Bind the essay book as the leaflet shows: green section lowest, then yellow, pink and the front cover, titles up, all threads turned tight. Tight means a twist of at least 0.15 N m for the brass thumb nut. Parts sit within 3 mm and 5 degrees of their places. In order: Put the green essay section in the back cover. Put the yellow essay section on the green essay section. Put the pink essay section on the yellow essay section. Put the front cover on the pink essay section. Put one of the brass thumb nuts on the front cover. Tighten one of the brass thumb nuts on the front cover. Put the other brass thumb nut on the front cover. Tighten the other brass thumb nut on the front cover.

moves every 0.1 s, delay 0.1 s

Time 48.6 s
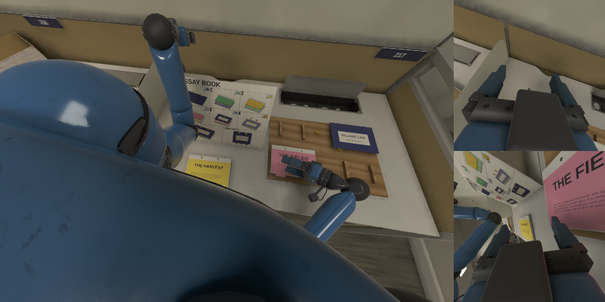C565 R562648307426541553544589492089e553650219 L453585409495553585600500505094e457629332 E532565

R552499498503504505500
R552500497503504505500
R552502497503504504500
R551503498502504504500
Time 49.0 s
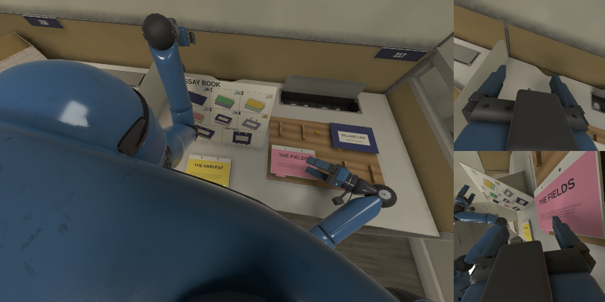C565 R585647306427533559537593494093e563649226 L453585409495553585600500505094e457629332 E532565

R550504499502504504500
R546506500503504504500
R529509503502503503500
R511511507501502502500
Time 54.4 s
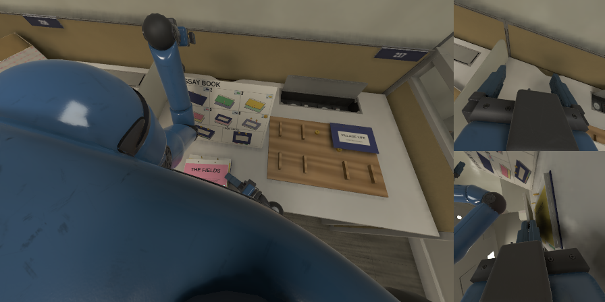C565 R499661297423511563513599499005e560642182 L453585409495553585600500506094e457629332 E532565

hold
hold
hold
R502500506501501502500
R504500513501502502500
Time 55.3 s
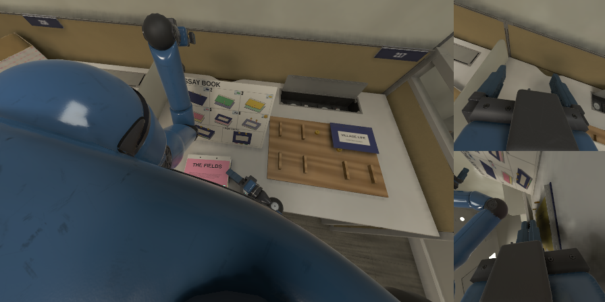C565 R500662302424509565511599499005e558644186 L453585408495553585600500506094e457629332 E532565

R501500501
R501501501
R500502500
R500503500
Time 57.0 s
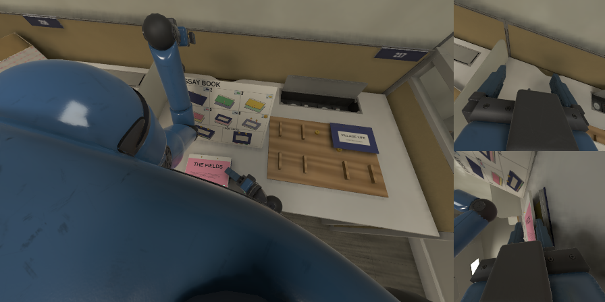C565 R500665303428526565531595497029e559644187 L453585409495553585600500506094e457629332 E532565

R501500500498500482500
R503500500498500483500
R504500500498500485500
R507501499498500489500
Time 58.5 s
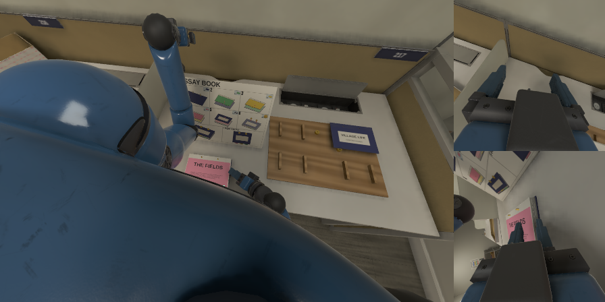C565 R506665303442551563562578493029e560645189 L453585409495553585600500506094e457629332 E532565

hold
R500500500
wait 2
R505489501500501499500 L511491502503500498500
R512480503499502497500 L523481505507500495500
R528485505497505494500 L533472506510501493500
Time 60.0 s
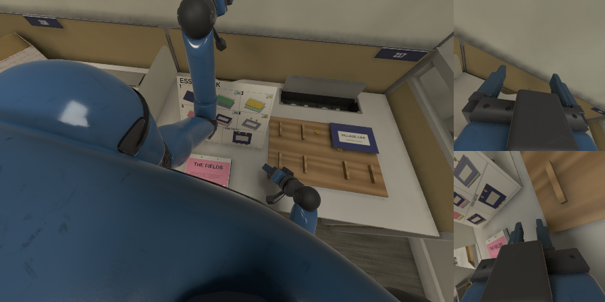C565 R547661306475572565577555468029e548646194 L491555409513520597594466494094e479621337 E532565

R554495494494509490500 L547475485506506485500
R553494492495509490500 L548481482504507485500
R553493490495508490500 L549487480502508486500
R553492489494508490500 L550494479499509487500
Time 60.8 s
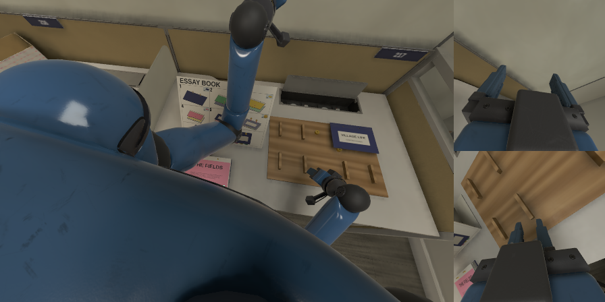C565 R594655298512584554578526443029e548649212 L534544394538504592569432474094e502620327 E532565

R548485480494509491500 L541530480489507497500
R546483479494509491500 L538534480489507498500
R543483478494509491500 L536538481489506499500
R534485482495507493500 L535538482489505499500
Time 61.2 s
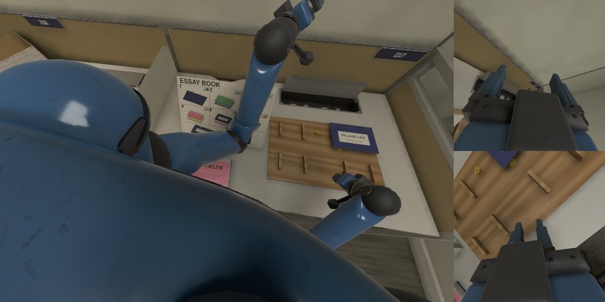C565 R615648289530585543572510431029e555650220 L553557385549515586562424478094e506624318 E532565

R524489487496505495500 L535538483489504499500
R512494493497503497500 L535538485490502499500
L535538486490501498500
L535538487491500497500
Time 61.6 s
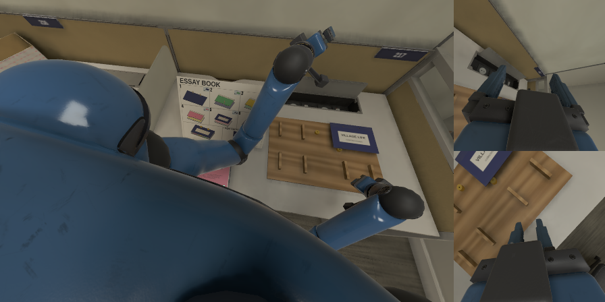C565 R626644283539585535566500425029e560649224 L569574378554528580559420488094e507628309 E532565

R500500500 L535538489493499496500
L535538490495498495500
L535538491496498495500
L535537492497498494500
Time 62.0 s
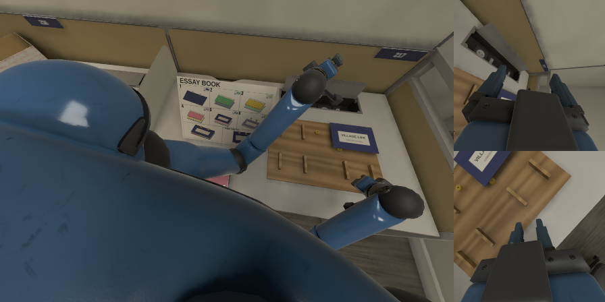C565 R626644283540585535566500425029e560649224 L585591373554533577554416498094e507632301 E532565

L535537492498498494500
L535537491500499493500
L534537490501501493500
L533537487501503493500
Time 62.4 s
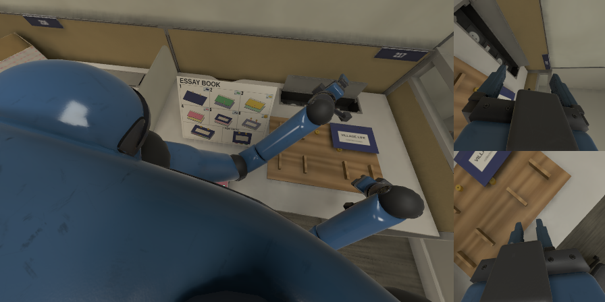C565 R626644283540585535566500425029e560649224 L601608370555530578546411502094e507633296 E532565

L532537484501504493500
L530537480501506494500
L528538477501507494500
L525538475500508495500
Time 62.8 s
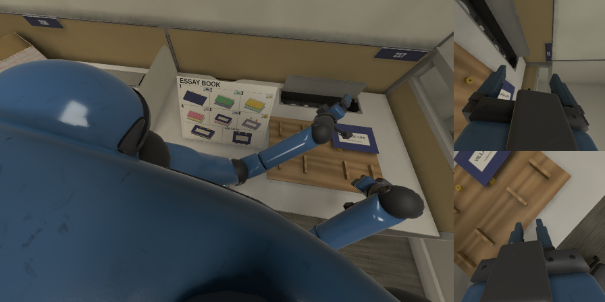C565 R626644283540585535566500425029e560649224 L615625363562524575537407499094e507635292 E532565

L523539473498509496500
L522540474498509497500
L521539479498509497500
L518530488498506498500
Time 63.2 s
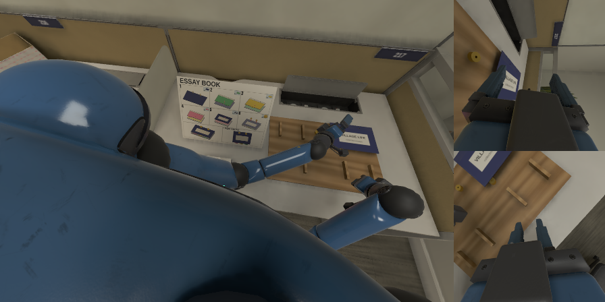C565 R626644283540585535566500425029e560649224 L626643352572520566531405496094e508635289 E532565

L513521497499503500500
L508510501
L503504502500501500500
hold
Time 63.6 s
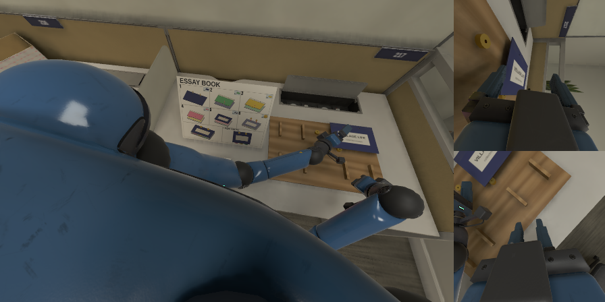C565 R626644283540585535566500425029e560649224 L632653349576520562529404495094e511633289 E532565

L499500501
hold
hold
L506504504
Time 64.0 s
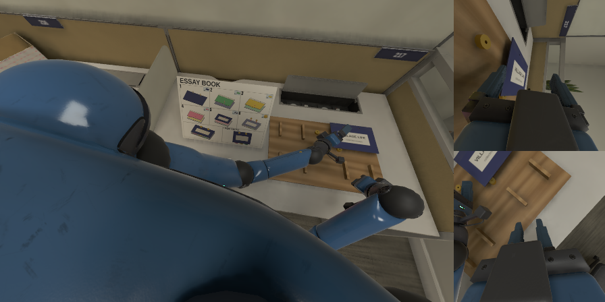C565 R626644283540585535566500425029e560649224 L632653349577520561529404495094e511632290 E532565

L511509509499500500500
L514510511
L514509511
L513506510
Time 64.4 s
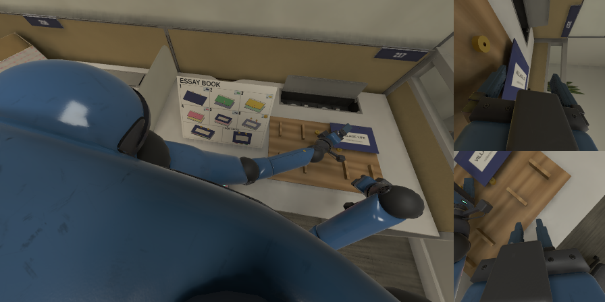C565 R626644283540585535566500425029e560649224 L636656353577520561529404496094e517628293 E532565

L511504509500500501466
L506500505
L501497502500500500460
L499496500500500500460
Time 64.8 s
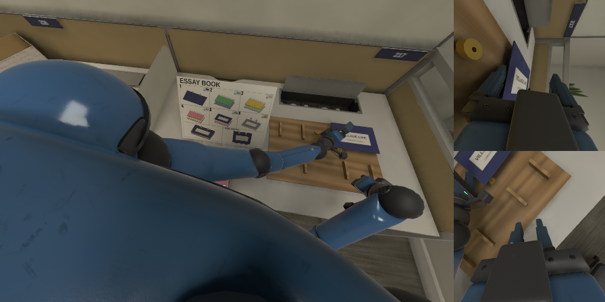C565 R626644283540585535566500425029e560649224 L641658356577521561529404496092e524620296 E532565

L499494500500500500460
L499495500500500500467
L499498500
hold
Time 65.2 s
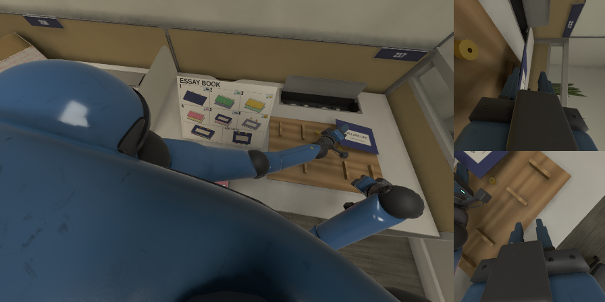C565 R626644283540585535566500425029e560649224 L640656356577521561529404496034e523621296 E532565

L500500500500500500470
hold
hold
hold
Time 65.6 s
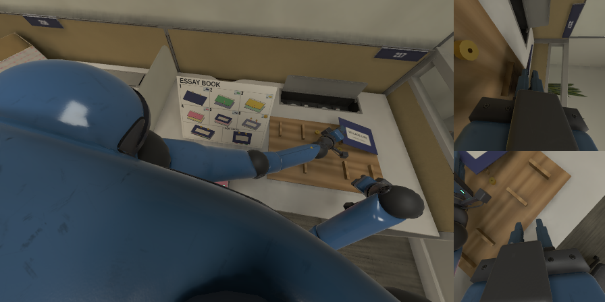C565 R626644283540585535566500425029e560649224 L640656356577521561529404496003e523621296 E532565

hold
hold
R505489505502500498500 L500492500500499499500
R512477510504500496500 L498483502
R517467514505500495500 L493473508501497499500
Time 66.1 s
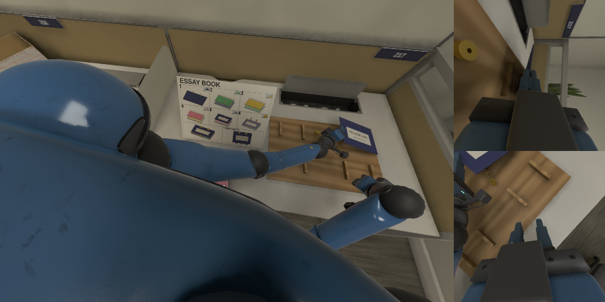C565 R627642284541584536566500425029e561649225 L640655357576521561529404496002e523621295 E532565

R519461517506500493500 L486466514502495498500
R521457519506500492500 L477463519502493498500
R521455518506500492500 L468464523501491498500
R520455518507500493500 L463465523501491498500
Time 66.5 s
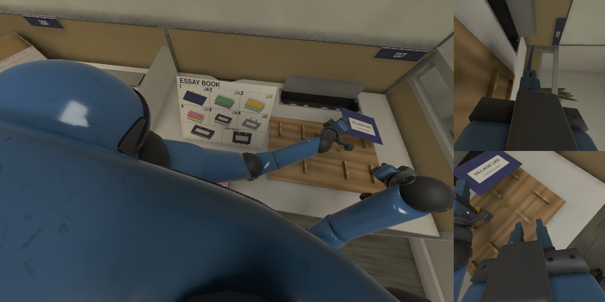C565 R635626291549576543566500425029e572646235 L634642362572518567528404496002e517627295 E532565

R520455518507500493500 L460466520500492499500
R521455517507500492500 L459466518500492500500
R520455517507500492500 L459467516500493500500
R519456516506500492500 L459467515499494500500
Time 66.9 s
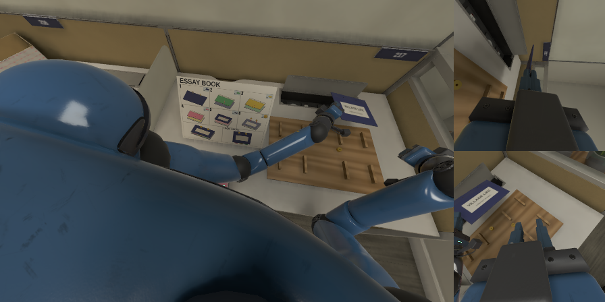C565 R645606299556566550566500425029e585639247 L617627371564518575527404500002e508633295 E532565

R518458515506500493500 L458467516499494500500
R514466512505500495500 L458468516500494500500
R509475508504500496500 L458469516500494500500
R504487504502500497500 L457469517500494500500
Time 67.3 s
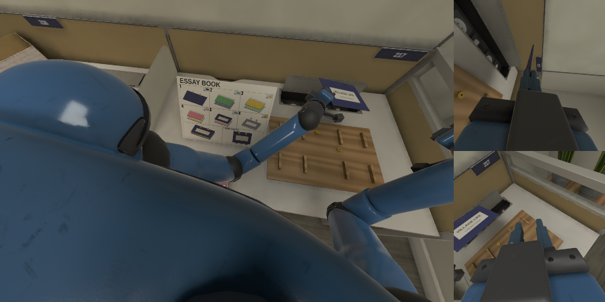C565 R652588306562555555566500425029e595630255 L599613377557519580528404503002e502636296 E532565

R501496501 L457469517500494500500
L457470517500493500500
L456470517500492500500
L455471518500492500500
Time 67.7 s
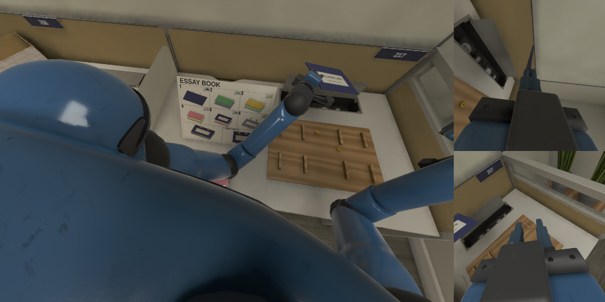C565 R653585307563553556566500425029e596629256 L580599384550520584528404506002e499637300 E532565

L455472518500492499500
L454474517500493499500
L454474517500493500500
L453474516500492500500
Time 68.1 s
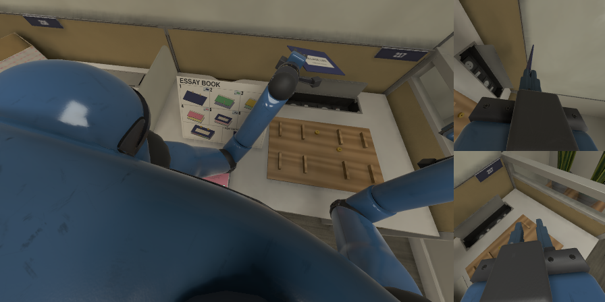C565 R653585307563553556566500425029e596629256 L560587391541521589527404510002e496636305 E532565

L453475515500492499500
L453476514500493500500
L453476514500493500500
L452477513500492500500
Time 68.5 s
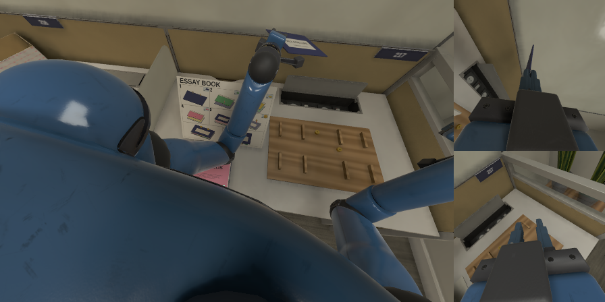C565 R653585307563553556566500425029e596629256 L539576397531521593526404513002e494633313 E532565

L454478511501493500500
L463482508501494500500
L474487505500496500500
L486494502500498500500
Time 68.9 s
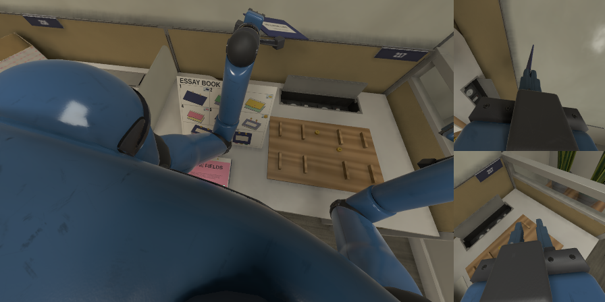C565 R653585307563553556566500425029e596629256 L520567402522521595525404515002e491630322 E532565

L496498501
hold
hold
hold
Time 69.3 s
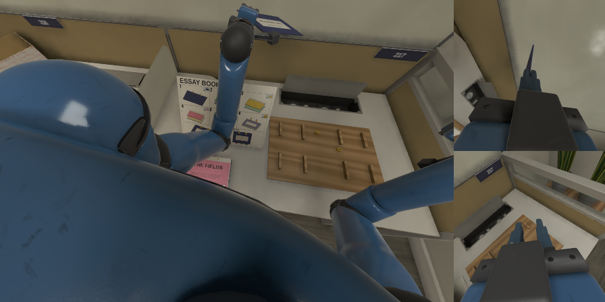C565 R653585307563553556566500425029e596629256 L516566403520521596525404516002e490629324 E532565

B500501506
B500503515
B501505525
B501506535
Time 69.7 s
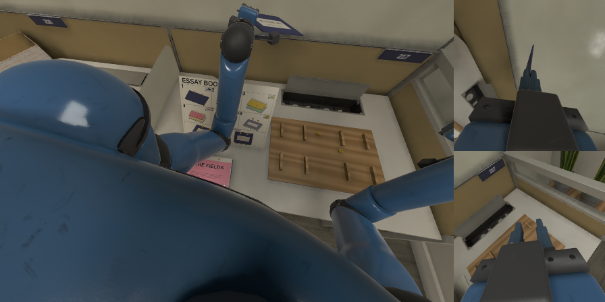C565 R653585307563553556566500425029e595629257 L516566403520521596525404515002e490629324 E532565

B501508545
R499499500 B501509553
B502511560
B502512566
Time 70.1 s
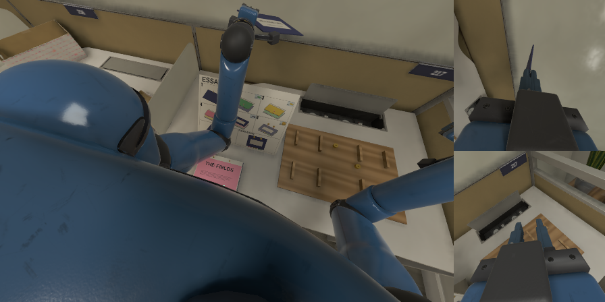C565 R653585307563553556566500425029e596629256 L516566403520521596525404516002e490629323 E532565

B501513571
B501513575
B502514578
B502514578
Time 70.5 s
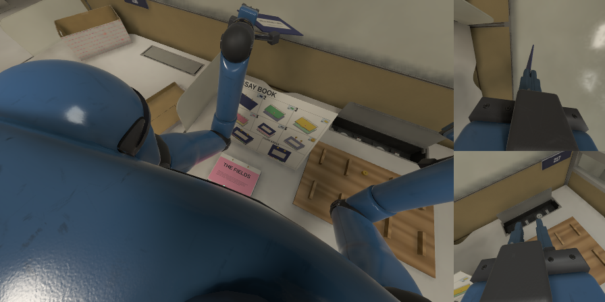C565 R653585307563553556566500425029e596629256 L516566403520521596525404516002e490629323 E532565

B501514577
B501513575
B501513571
B502512566
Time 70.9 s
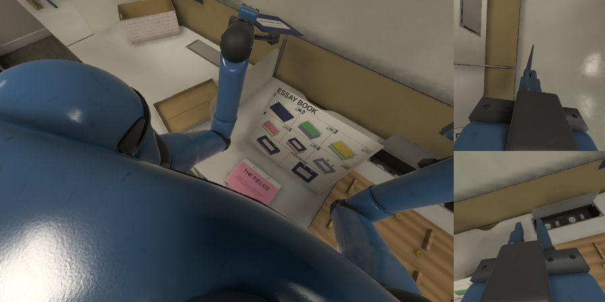C565 R653585307563553556566500425029e596629256 L516566403520521596525404516002e490629323 E532565

B502510560
B501509552
B501508544
B501506534
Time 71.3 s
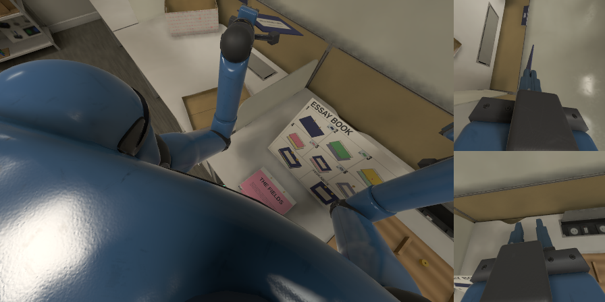C565 R653585307564553556566500425029e596629256 L516566403520521596525404516002e490629323 E532565

B501504524
B500502514
B498499508
B493494516
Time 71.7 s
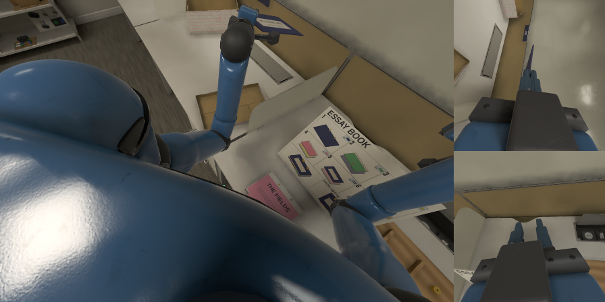C565 R653585307564553556566500425029e596629256 L516566403520521596525404516002e491629323 E532565

B485486532
B479481543
B479481544
B484485534
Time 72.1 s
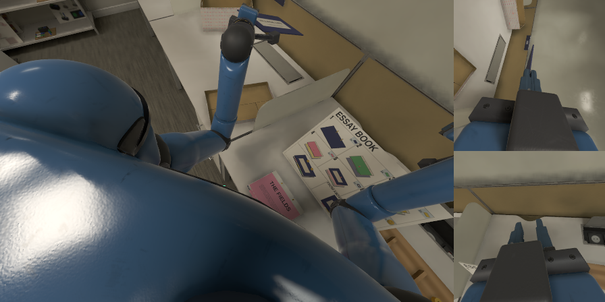C565 R653585307563553556566500425029e596629255 L516566403520521596525405516002e490629323 E532565

B493493517
hold
hold
hold
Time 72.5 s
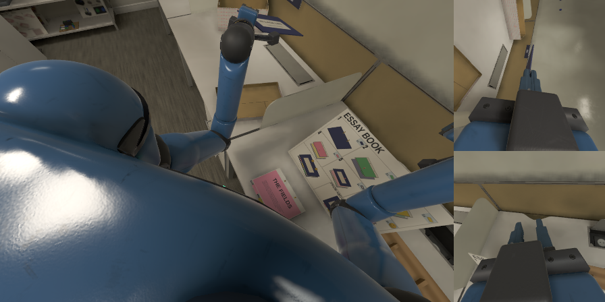C565 R653585307563553556566500425029e596629257 L516566403520521596525404515002e490629324 E532565

hold
hold
hold
hold
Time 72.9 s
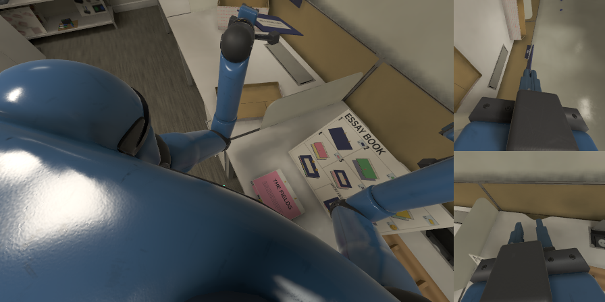C565 R653585307564553556566500425029e596629257 L516566403520521596525404515002e491629324 E532565

hold
hold
hold
E487500
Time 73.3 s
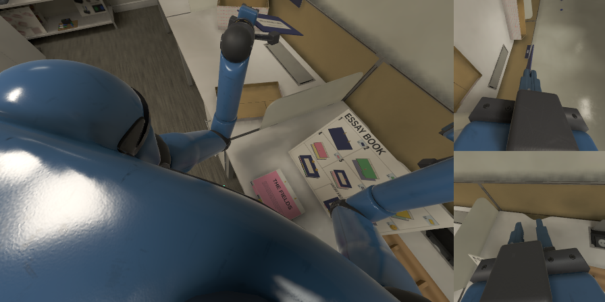C565 R653585307563553556566500425029e596629256 L516566403520521596525404516002e490629323 E532565

E461501
E428501
E396502
E372503
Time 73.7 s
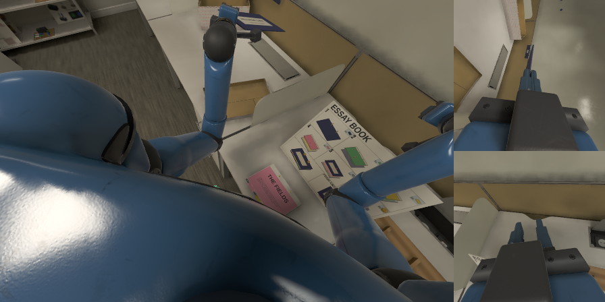C565 R642585328555553565576500435029e592629269 L493566404507521598523404519002e478629321 E524565

E359504
E358504
E368503
E389502
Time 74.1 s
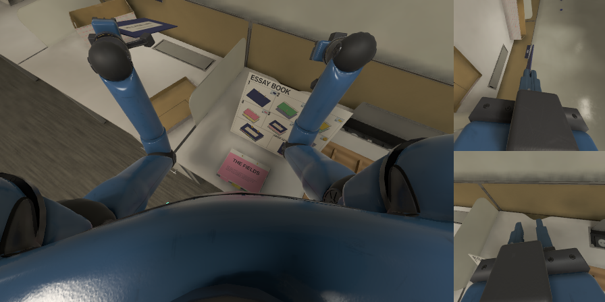C566 R567585391510553584599500488029e558629315 L401566372452521585509404528002e434629295 E490566

E420502
hold
hold
hold
